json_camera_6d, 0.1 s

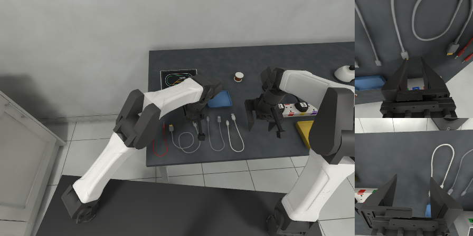R 334 45 703, 5 53 85, -100 -1 7, 75. L 62 18 785, -15 25 96, -97 14 -19, 32. Camera 693, 0 -55 -84
{"right": {"position": [0.334, 0.045, 0.703], "rotation": [-0.049, 0.848, -0.527, -0.997, -0.013, 0.071], "gripper": 0.075}, "left": {"position": [0.062, 0.018, 0.785], "rotation": [0.180, 0.958, -0.221, -0.971, 0.138, -0.193], "gripper": 0.032}}

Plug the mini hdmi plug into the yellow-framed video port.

{"right": {"position": [0.334, 0.045, 0.703], "rotation": [-0.049, 0.848, -0.527, -0.997, -0.013, 0.071], "gripper": 0.075}, "left": {"position": [0.066, 0.024, 0.787], "rotation": [0.199, 0.960, -0.199, -0.966, 0.158, -0.204], "gripper": 0.032}}
